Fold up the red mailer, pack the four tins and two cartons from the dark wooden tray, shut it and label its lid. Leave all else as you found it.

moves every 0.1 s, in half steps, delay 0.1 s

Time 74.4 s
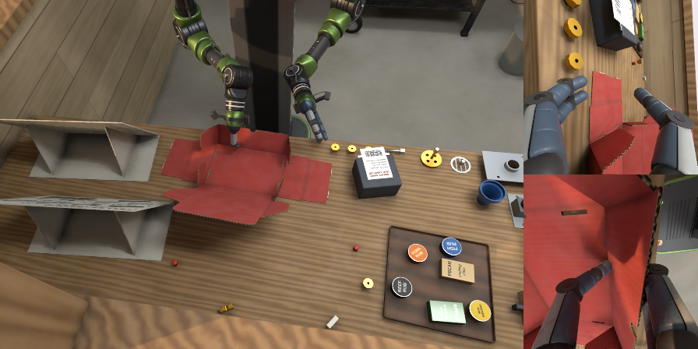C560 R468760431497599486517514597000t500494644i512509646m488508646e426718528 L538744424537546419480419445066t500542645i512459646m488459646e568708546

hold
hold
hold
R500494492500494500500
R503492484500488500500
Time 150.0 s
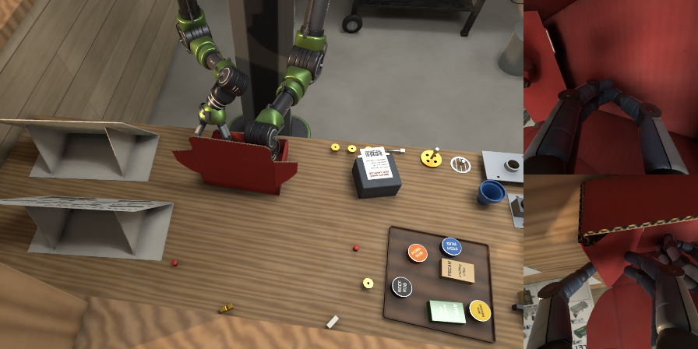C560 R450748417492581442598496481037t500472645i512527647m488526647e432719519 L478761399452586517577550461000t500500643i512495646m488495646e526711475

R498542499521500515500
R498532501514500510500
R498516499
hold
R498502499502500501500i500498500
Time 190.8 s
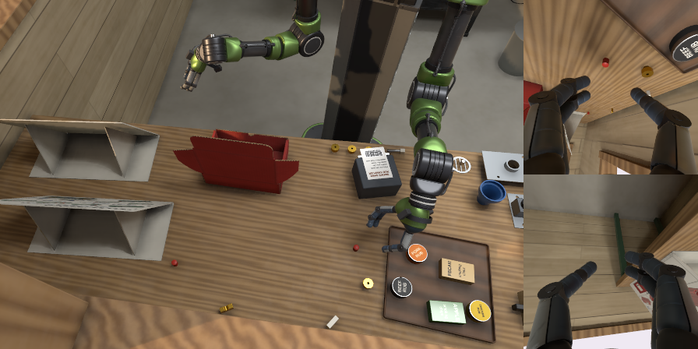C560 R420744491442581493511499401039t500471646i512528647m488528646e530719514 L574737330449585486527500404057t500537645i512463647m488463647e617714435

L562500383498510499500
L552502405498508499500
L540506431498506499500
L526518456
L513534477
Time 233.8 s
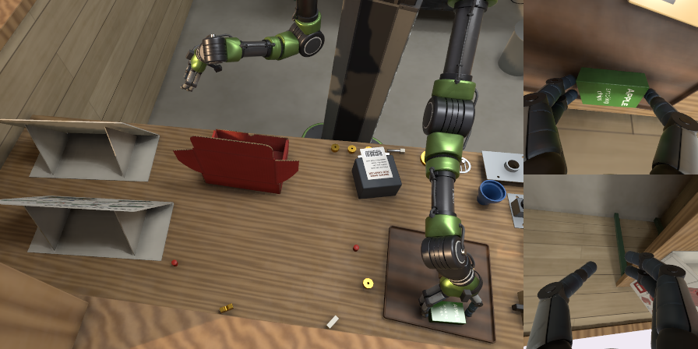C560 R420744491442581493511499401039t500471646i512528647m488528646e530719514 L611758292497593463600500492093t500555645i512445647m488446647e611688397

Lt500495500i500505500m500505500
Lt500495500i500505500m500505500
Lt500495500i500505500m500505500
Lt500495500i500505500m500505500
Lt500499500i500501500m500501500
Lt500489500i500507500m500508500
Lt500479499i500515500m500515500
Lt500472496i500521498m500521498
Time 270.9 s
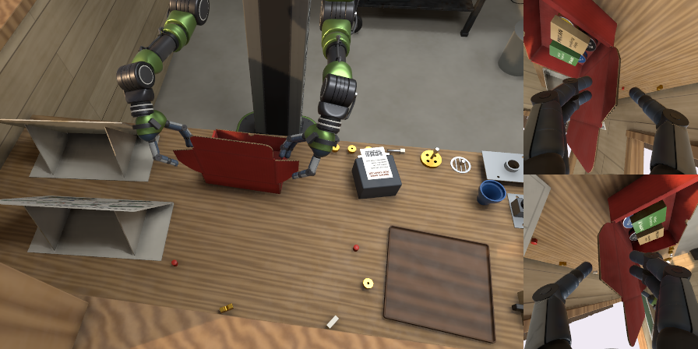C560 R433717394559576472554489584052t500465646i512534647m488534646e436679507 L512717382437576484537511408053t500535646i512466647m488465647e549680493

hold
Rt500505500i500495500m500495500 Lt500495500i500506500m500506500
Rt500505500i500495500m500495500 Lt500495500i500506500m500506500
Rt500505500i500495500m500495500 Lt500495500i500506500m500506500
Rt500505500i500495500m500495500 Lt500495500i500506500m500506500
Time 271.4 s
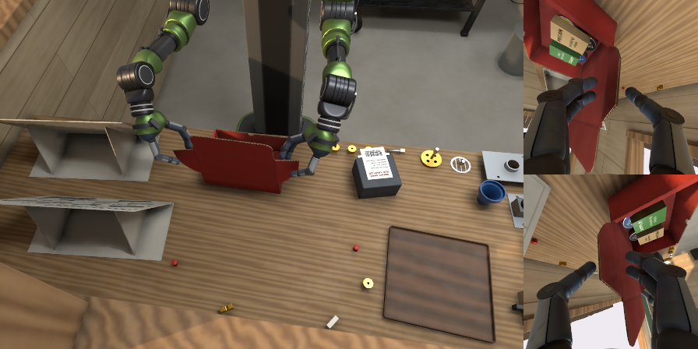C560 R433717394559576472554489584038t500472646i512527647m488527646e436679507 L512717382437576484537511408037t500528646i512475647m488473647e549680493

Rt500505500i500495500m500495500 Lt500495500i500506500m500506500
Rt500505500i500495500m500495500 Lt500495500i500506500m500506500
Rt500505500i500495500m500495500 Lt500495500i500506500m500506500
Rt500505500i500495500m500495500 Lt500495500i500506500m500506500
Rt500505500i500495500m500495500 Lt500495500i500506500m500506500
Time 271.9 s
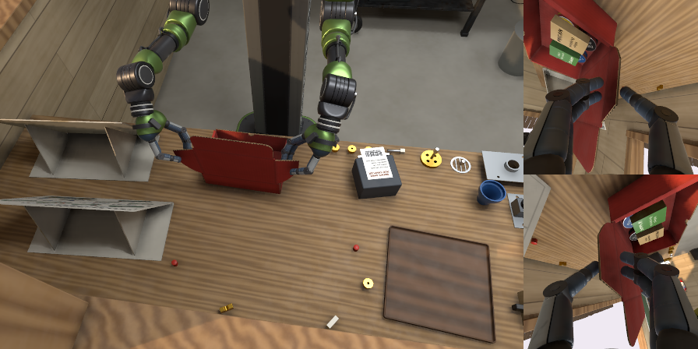C560 R433717394559576472554489584023t500479646i512520647m488520646e436679507 L512717382437576484537511408021t500520646i512483647m488482647e549680493

Rt500505500i500495500m500495500 Lt500495500i500506500m500506500
Rt500505500i500495500m500495500 Lt500495500i500506500m500506500
Rt500505500i500495500m500495500 Lt500495500i500506500m500506500
Rt500505500i500495500m500495500 Lt500495500i500507499m500506499
Rt500505500i500495500m500495500 Lt500495500i500506499m500507499
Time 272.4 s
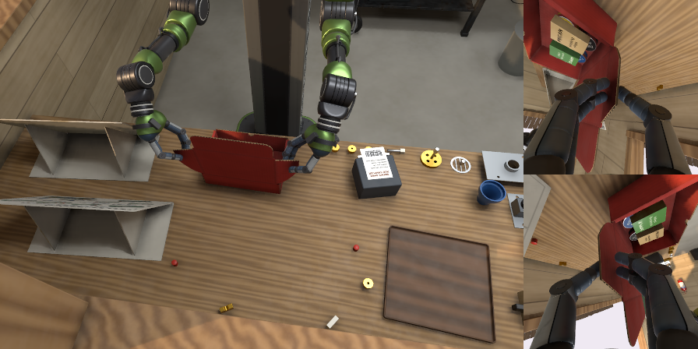C560 R433717394559576472554489584009t500486646i512513647m488513647e436679507 L512717382437576484537511408005t500513646i512492647m488490647e549680493

Rt500499500i500495500m500495500 Lt500495500
Rt500498500i500494500m500495500 Lt500496498i500503499m500504498
Ri500494500m500500499 Lt500487493i500509495m500511494
Rt500508497i500497498m500497498 Lt500479488i500515492m500517491
Rt500517493i500492495m500491496 Lt500478487i500517491m500519490
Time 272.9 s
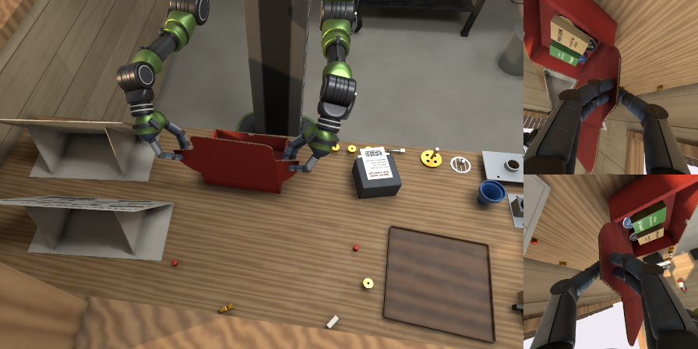C560 R433717394559576472554489584003t500487646i512505647m488509646e436679507 L511717382437576484537511408000t500509645i512496646m488492646e549680493

Rt500524488i500487492m500483492 Lt500479488
R502498507500508500500t500522488i500486492m500481490 L500498506500494500500
R508498515500522500500t500520489m500480491 L500498515500484500500
R511496524500534500500 L497498524500472500500
R514496529500540500500m500481491 L496498528500466500500
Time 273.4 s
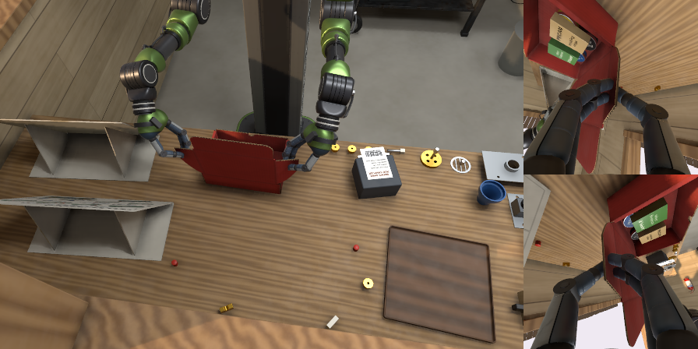C560 R434717395556576466562489577000t500491644i512504644m488509646e438680511 L511717383439576479544511411000t500509644i512496646m488493646e549681497

R517496528500544500500 L494498527500462500500
R518498524500546500500 L491498524500462500500
R521498521500546500500 L487500521500462500500
R522498517500544500500 L486500519499462502500
R525498514500544500500 L484498518498462501500
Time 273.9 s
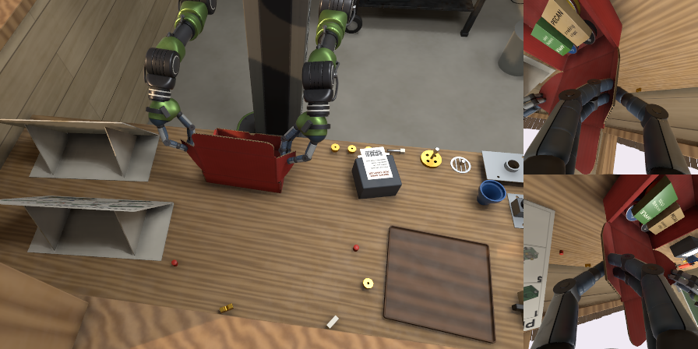C560 R437717400541576449585489552000t500491644i512504644m488508646e442681523 L510717388447576462568511428000t500509644i512496646m488493646e550681505

R526498512500546500500 L482498518500462500500
R528498511500546500500 L480498517500462500500
R529498509498546499500 L478500516500462500500
R529500507498544499500 L477500514500464500500
R530500503500544500500 L476500511500464500500i500518490m500515492
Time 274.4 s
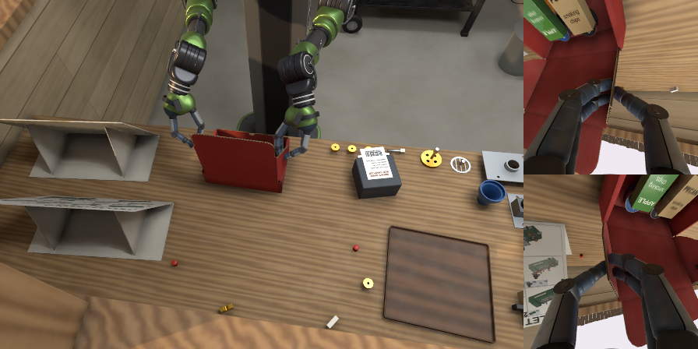C560 R442717403521576438598489519000t500492644i512504645m488507646e442681527 L506717391461576448587511451000t500509644i512496646m488495646e551681506

R531500501500544500500 L474500511500464500500
R530502497500542500500 L474500509500464500500
R526502497500534500500 L477500508500472500500
hold
Rt500518490i500484492
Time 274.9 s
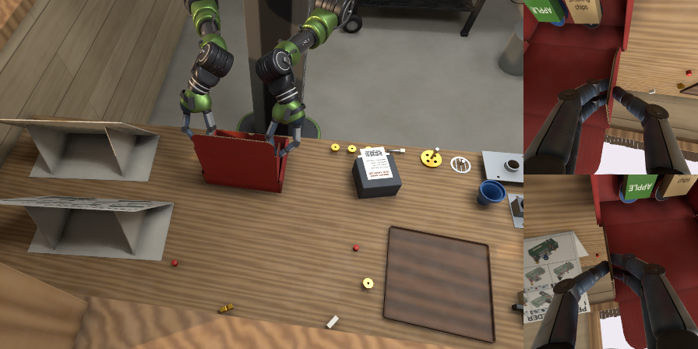C560 R447717403502576435599490491000t500492644i512506645m488506645e444681521 L502717392475576440596510473000t500509644i512494646m488495645e548681502

Lt500480490i500521489m500514493
hold
hold
R505508512489498501500 L499508516489500503500
R509516526478498504500 L503516530477498506500
R510522536469498505500 L506522543469498505500
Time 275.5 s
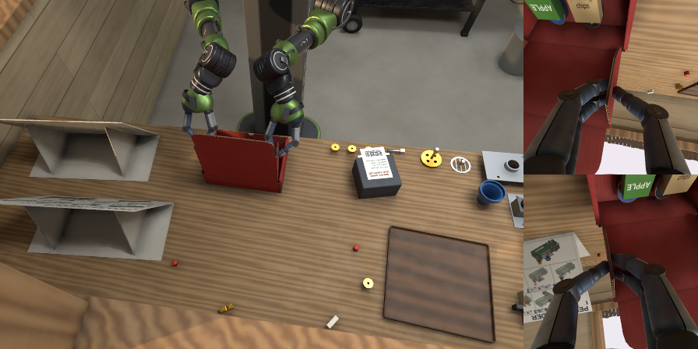C560 R447717403501573432599490491000t500492643i512506645m488506645e443681525 L502717393475573437596510474000t500509644i512495646m488495646e550681505

R511526539465496506500 L507526546467500507500
R510528536465498506500 L506530543465502506500
R510532536465498506500 L506532542465502506500
R509534534465498506500 L505536539465502506500
R509538532465498506500t500518491i500483491 L504538537467502507500
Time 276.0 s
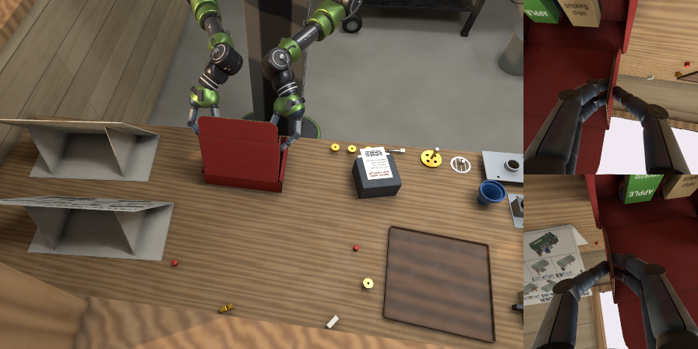C560 R449722412499553415600493494000t500492643i512506645m488506645e438680539 L504722402473552419596507472000t500509644i512495646m488495646e560680516

R508540530465498506500 L503542532467502507500
R508542528465498506500 L503544530467500507500
R507544525467500507500 L502546528465500506500t500481490i500521488
R508546523467500507500 L503548524465500504500
R507546519467500507500 L502550521467502505500
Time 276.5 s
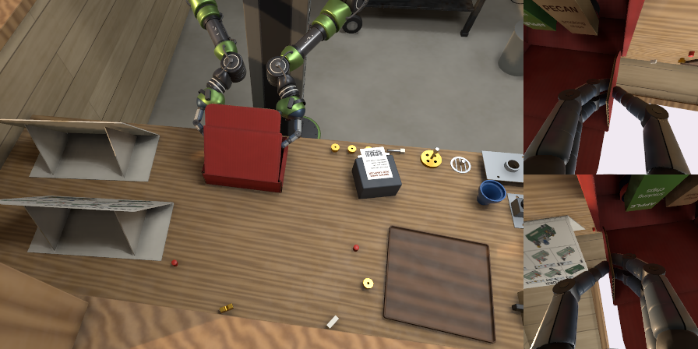C560 R450730418497528404600496496000t500492643i512506645m488506645e435680542 L505730409471527408596504471000t500509644i512495646m488495646e563680517

R506546516469498505500 L503548518471502506500
R505532510480498504500 L501536511480502502500
Rt500518492i500481490 Li500522487m500513494
hold
R502502499500500500500 L498506499
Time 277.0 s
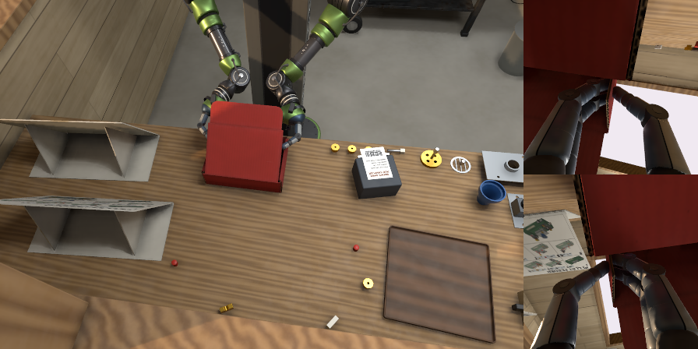C560 R451736421497510401600498497000t500491644i512506646m488505645e436680537 L506736412470509405595501470000t500509644i512495646m488495645e560680514

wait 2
Lt500485493i500517490m500510495
Lt500495498i500506497m500503499
Lt500501500i500499500m500499500
Lt500502500i500498500m500498500
Lt500503500i500497500m500497500
R501502498 L500502500502500501500t500503500i500496500m500496500
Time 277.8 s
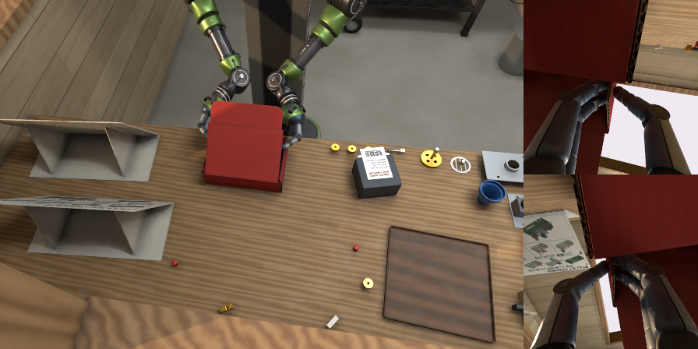C560 R451736421497509400600498497000t500491644i512506646m488505645e436680537 L505736412470510405595501470002t500512644i512493647m488494646e560681514

Lt500513500i500485500m500486501
Lt500524500i500480500m500479501
Rt500518491i500480488m500485492 L500500500t500531499i500475500m500477501
Lt500528500i500471500m500473501
Lt500516501i500478500m500477500
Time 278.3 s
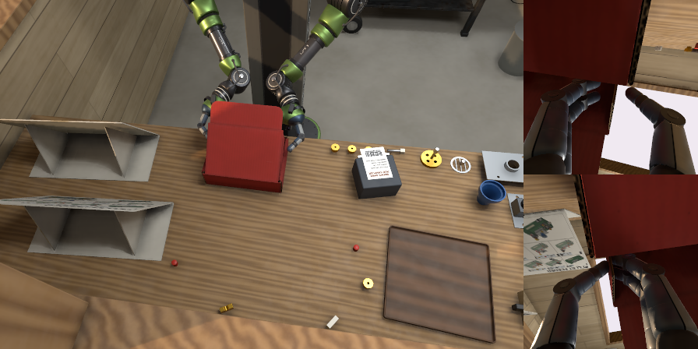C560 R451736421497509400600498497000t500491644i512506646m488505645e436680537 L505736412470510405595502470053t500540645i512470647m488471647e560680514

Lt500506501
hold
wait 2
Li500499500
L501500504
L506498527
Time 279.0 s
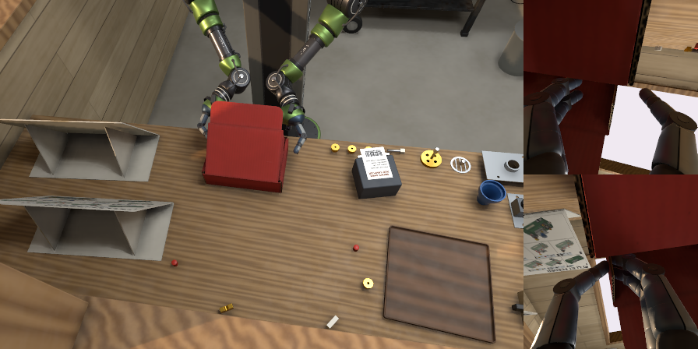C560 R451736421497509400600498497000t500491644i512506646m488505645e436680537 L505736411470510405595502470081t500550646i512452647m488452647e560680514

L512496552
L517494562
L523492555502502499500
L543484538509508498500
L564478523516512496500
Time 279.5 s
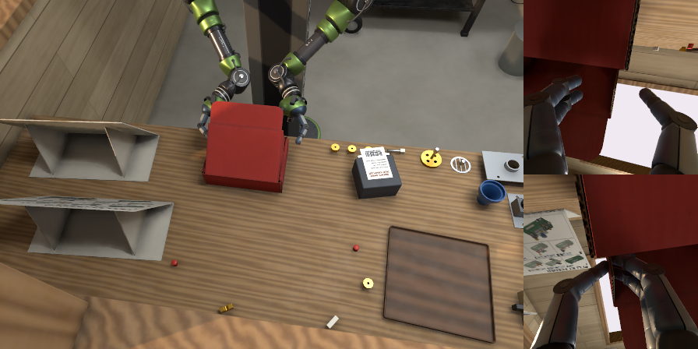C560 R451736421497509400600498497000t500491644i512506645m488505645e436680537 L508735422469512406595502469082t500550646i512451647m488452647e570678519

L581474516518514497500
L580476512520510498500
Rt500517492i500480488m500486493 L568486502525498501500
L552500493530482505500
L539514487539470510500
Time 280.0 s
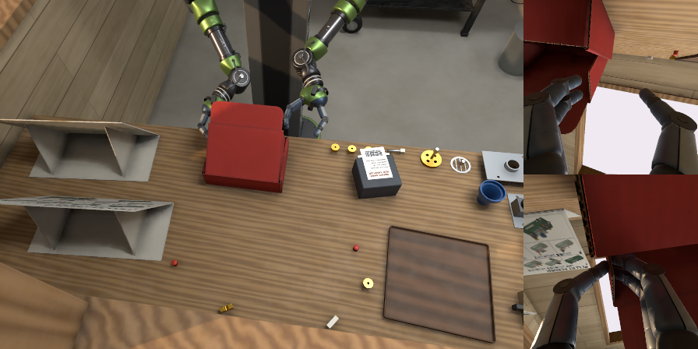C560 R451736421497509400600498497000t500491644i512506645m488505645e436680537 L525732424465527411593507465082t500550646i512451647m488452647e577672537

L533522489550462515500
L520522496558462524500
L507520504561464533500
L491510508561466541500
L481500507559468547500
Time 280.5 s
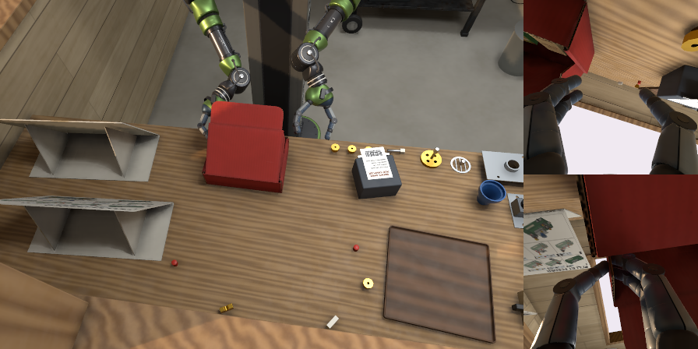C560 R451736421497509400600498497000t500491644i512505645m488505645e436680537 L530737423481557420595531499082t500550646i512451647m488452647e570674536

Ri500479487 L475486501551470551500
L476478495547470552500
L483470487541466550500
L491470481537466549500
L500474473535464550500
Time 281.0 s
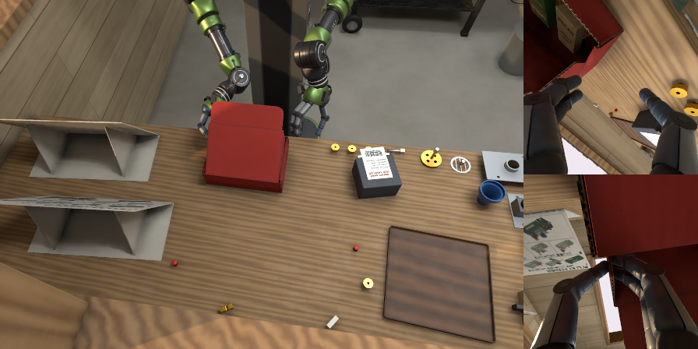C560 R451736421497509400600498497000t500491644i512505645m488505645e436680537 L526733423472574439572558538082t500550646i512451647m488452647e559678530

L501478469536466553500
L495486467535476557500
L484494470530488559500
L470496474522500559500
L458494481512510556500
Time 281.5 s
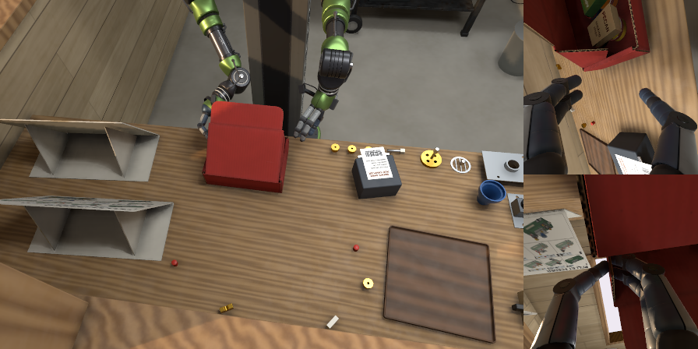C560 R451736421497509400600498497000t500491644i512505645m488505645e436680537 L524730417450572452535568565082t500550646i512451647m488452647e551681517

L455490489503516551500
L456490493497518543500
L457496491495514532500
L454506486496510520500
L451518481
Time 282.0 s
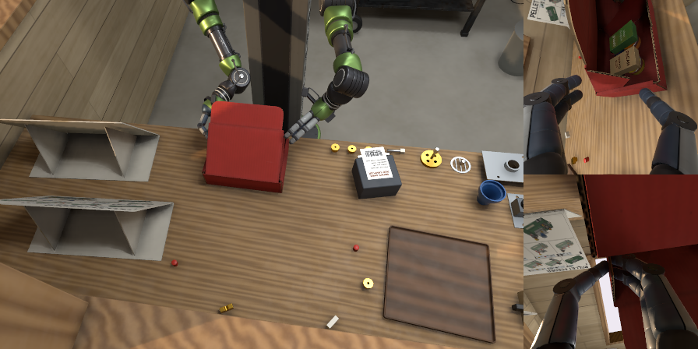C560 R451736421497509400600498497000t500491644i512505645m488505645e436680537 L513728414424551460517576563082t500550646i512451647m488452647e551681511

L454524480499502504500
L469518486
L485510495
hold
hold
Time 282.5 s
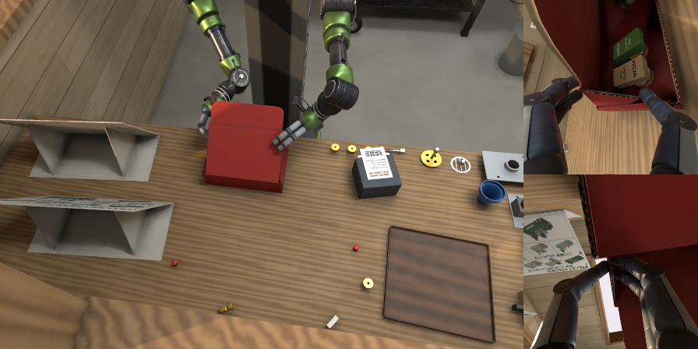C560 R451736421497509400600498497000t500491644i512505645m488505645e436680537 L505732410422549460516576562082t500550646i512451647m488452647e551681507

Ri500478486
Rt500512495i500483490m500489495 L502498501t500496500i500503500m500504500
Rt500504498i500494497m500496498 L502498499t500495500i500504500m500505500
Rt500499500i500501500m500501500 L505498497i500504500
Rt500498500i500502500m500502500 Lt500495500i500504500m500505500
R501500504t500497500i500503500m500503500 Lt500495500i500505500m500505500
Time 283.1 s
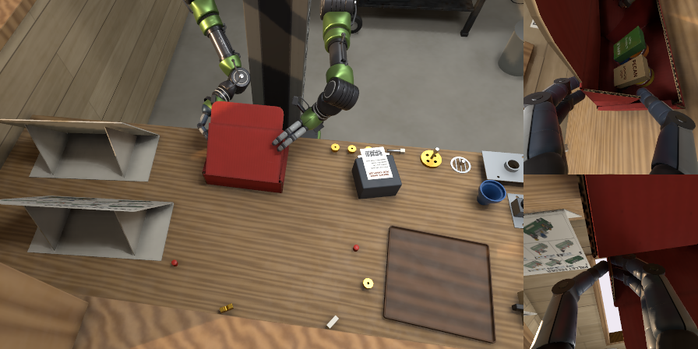C560 R451736421497510401600498497001t500489645i512507645m488507645e436680537 L506732410422549460516577562072t500545646i512455647m488457647e551681507

R505498526t500497500i500504500m500504500 Lt500495500m500505500
R509496553t500487500i500515501m500514501 Lt500495500i500500499m500505500
R506492564502498501500t500476500i500522501m500522501 Lt500495500i500499500m500499500
R496490561t500473500i500527501m500528501 Lt500495500i500499500m500499500
R472484552509494498500t500479500i500525500m500525500 Lt500499500i500502500m500502500
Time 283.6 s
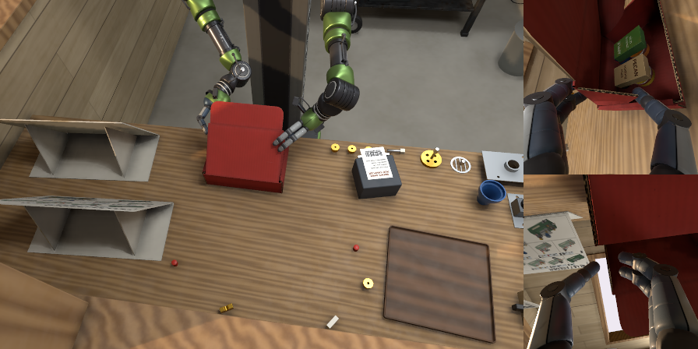C560 R451735430498511401600499497044t500466645i512527647m488528646e431679543 L506732410422549460516577562064t500538646i512456647m488458647e551681507

R449480545515490498500m500516500 Lt500497499i500506499m500507499
R433474540518486497500i500509500 Lt500494499i500509500m500510499
R431472534517488499500 Lt500493499i500508500
R441470516513498504500m500502500 Lt500492499i500509500m500510499
R449468489512512510500
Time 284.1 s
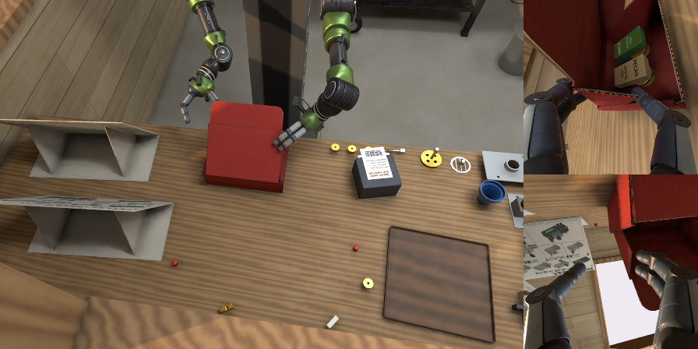C560 R438731438505524403600498504071t500455645i512544647m488543646e430673563 L506732410422548460516577562061t500537645i512459647m488460646e551681507

R443458460515530513500
R434450440521544513500
R435448439530548503500
R448450443535544490500
R473454450537532476500
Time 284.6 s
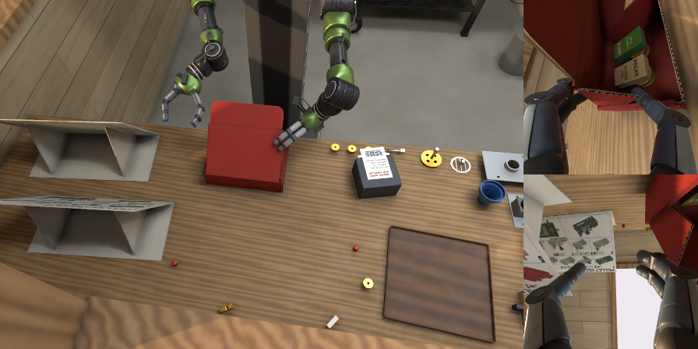C560 R424721426477540412597504476072t500455645i512544647m488544646e436677553 L506732410422548460516577562061t500537645i512459647m488461646e551681507

R500458452534520464500
R531458445533502452500
R561454437531484445500
R587452434528462442500
R603456437524444447500
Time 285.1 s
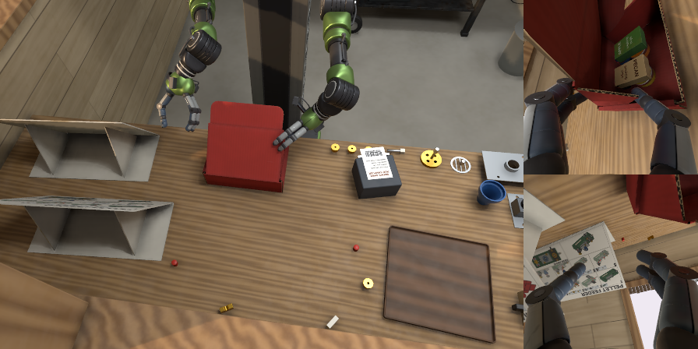C560 R433712414497567426594477475072t500455645i512544647m488544646e441681536 L506732410422548460515577562061t500537645i512459647m488461646e551681507

R608466447522432454500
R606476461519426464500
R599486478518420474500
R591494490517418480500
R582500500515414486500
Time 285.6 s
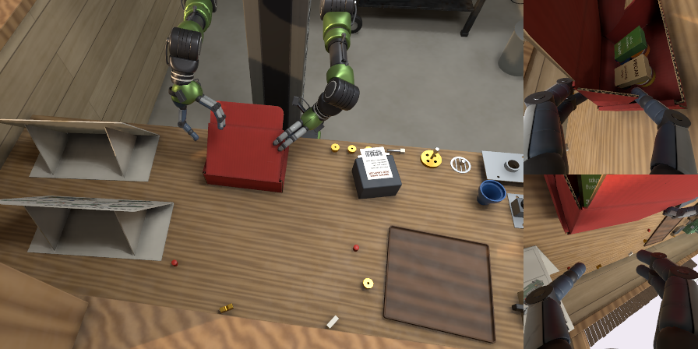C560 R457707406552572453585453522072t500455645i512544647m488544646e442681519 L506732410422548460515577562061t500537645i512459647m488461646e551681507

R571504507512414489500
R559506514507416492500
R549508519504422493500
R536506519502428494500
R528504519499436496500
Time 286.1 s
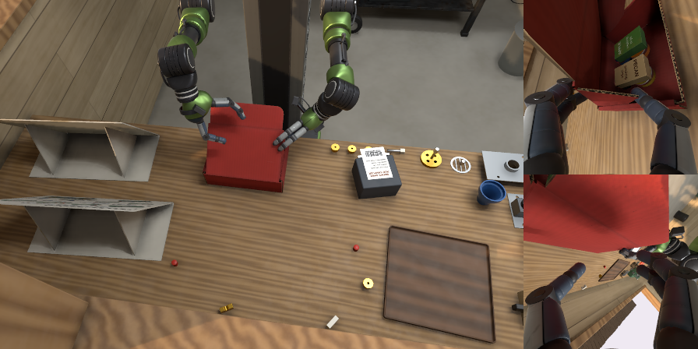C560 R471708409572569499554445564072t500455645i512544647m488544646e442679506 L506732410422548460515577562061t500538645i512459647m488461646e551681507

R520504517497442495500
R514504515497448495500
R511502514497454495500
R509502513495458496500
R516512515497468497500
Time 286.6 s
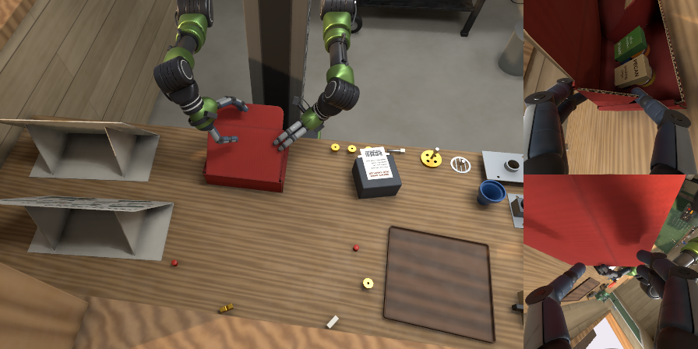C560 R474709413569567526522445581072t500455645i512544647m488544646e441677498 L506732410422548460515577562061t500537645i512459647m488461646e551681507

R524520518496480499500
R526524518494490500500
R524522518490494505500
R518516518483494509500
R511510518477496514500
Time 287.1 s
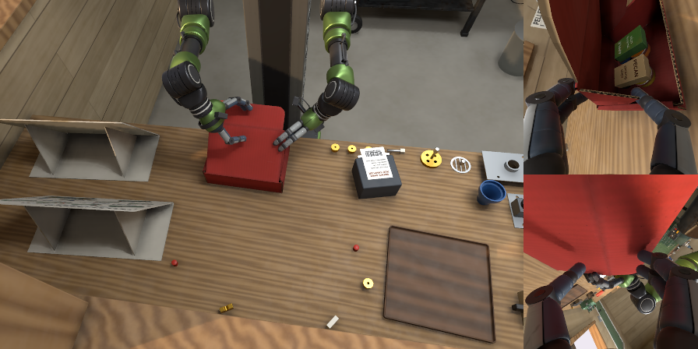C560 R479713416565570530513451586073t500455645i512546646m488544646e443678501 L506732410422548460515577562059t500538645i512461647m488462646e551681507

R505508518472496517500 Lt500491499i500504500m500507500
R506508516471496519500i500498500
R504510516470496518500
R504510514470496518500
R502512513470496518500
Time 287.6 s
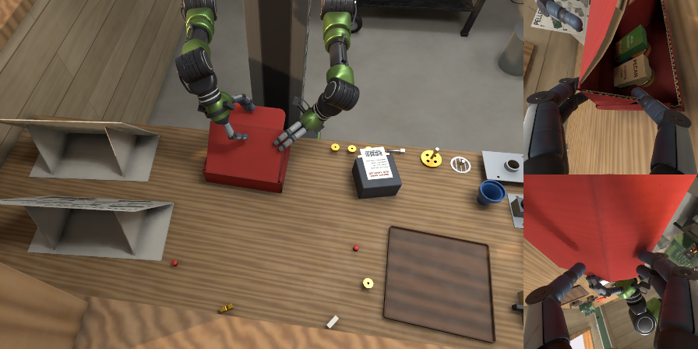C560 R479715419554583516515472595073t500455645i512545646m488544646e444680511 L506732410422548460515577562059t500538645i512462647m488462647e551681507

R503514511470498518500i500498501
R499518510470498518500 L502498501502500499500
R498522508469498520500
R495526503471500520500
R495530496475500522500 L501496502
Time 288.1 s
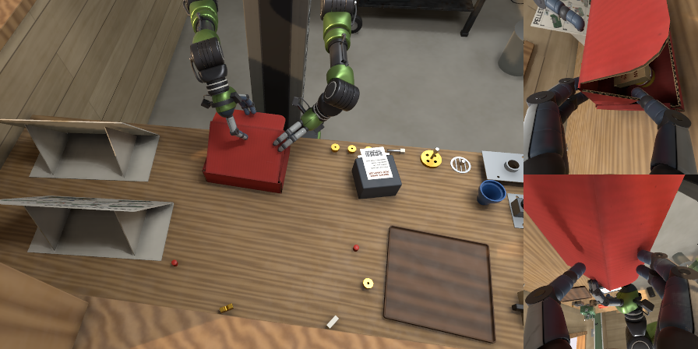C560 R479719419542591498516495599073t500455645i512545647m488544646e443681522 L506732410422548460515577563059t500538645i512461647m488462647e551681507

R492536485483500520500
R493540475494500519500i500497500
R493540467510500516500
R494534465519500512500i500496500
R494522473517500507500i500495500
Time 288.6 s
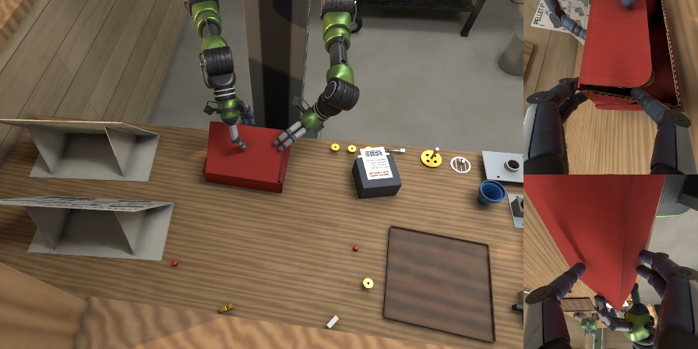C560 R478727414529596498516497599073t500455645i512547646m488544646e445681516 L506732410422548460515576563059t500538646i512461647m488462647e551681507

Ri500494501
hold
Ri500493501
Rm500499500
Ri500492500 Lt500493499i500503499m500506499
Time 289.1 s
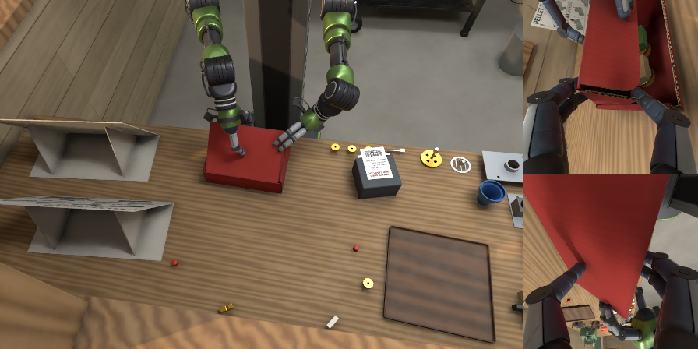C560 R478728412528596502516493599074t500455645i512546647m488545646e445680513 L506732410422548460515576563059t500538646i512461647m488462647e551681507

Lt500498500i500501500m500502500
Ri500492500 Lt500501500i500499500m500499500
Lt500502500i500498500m500498500
Lt500503500i500497500m500497500
Lt500504500i500495500m500496500
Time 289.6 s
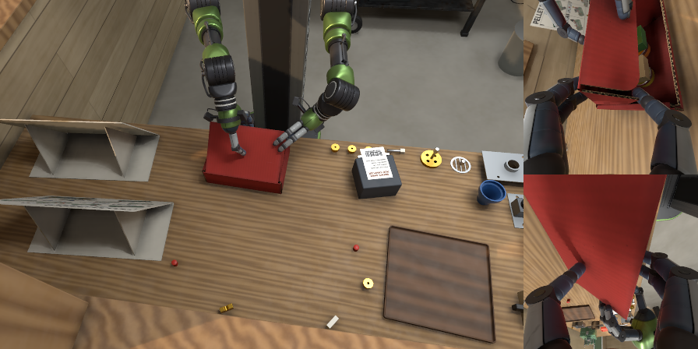C560 R478728412528596502516494599072t500455645i512544647m488545646e445680513 L506732410422549460516576563064t500541646i512459647m488460647e551681507

Ri500493500 L499498502t500511500i500491500m500491500
Lt500509500i500493500
Li500496500
Lt500501500
Rt500500501
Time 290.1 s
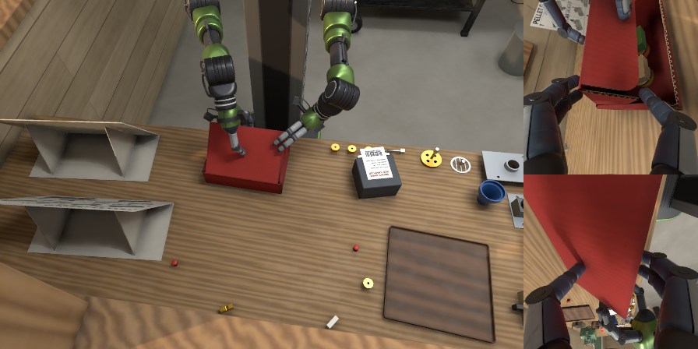C560 R478728412528596502516494599072t500455645i512544647m488545646e445680513 L506732410422549460516576563082t500550646i512451647m488451647e551681507

hold
L501498502
L515490511
Ri500495500 L532480518
Rt500501500 L547472523
